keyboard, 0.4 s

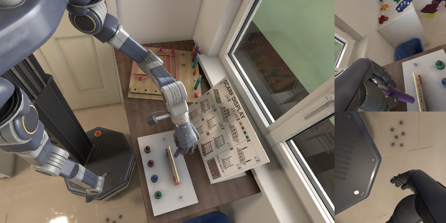R -326 1192 184, -76 58 29, 41 78 -48, 96, tips 15 -12 123, 21 106 124, 4 106 125, -13 107 122, -28 104 102. L 132 688 259, 0 100 0, -58 0 81, 12, tips 15 -33 124, 21 -60 125, 4 -60 126, -12 -54 121, -28 -56 109. Base. Camera 1656, 10 85 52, 99 -12 0

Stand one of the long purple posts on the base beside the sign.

L> d18 f10 s92 e6 x12
